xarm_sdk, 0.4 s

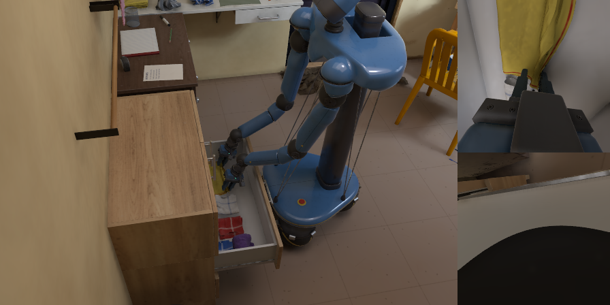R 485 -164 335, 39 0 -92, -92 -1 -39, 19. L 485 25 334, 39 0 -92, -92 0 -39, 26. Base. Camera 755 1520 2124, -13 -70 -71, -98 18 1
right.set_servo_cartesian([485.0, -164.4, 334.6, -157.0, -0.2, -89.8])
right.set_gripper_position(172)
left.set_servo_cartesian([484.7, 24.9, 334.1, -156.8, 0.2, -90.0])
left.set_gripper_position(237)
base.move(0.0, 0.0, 0.0)

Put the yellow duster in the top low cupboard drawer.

right.set_servo_cartesian([475.0, -164.3, 340.7, -162.3, -0.1, -89.8])
right.set_gripper_position(546)
left.set_servo_cartesian([475.7, 25.2, 340.7, -162.2, 0.2, -90.0])
left.set_gripper_position(543)
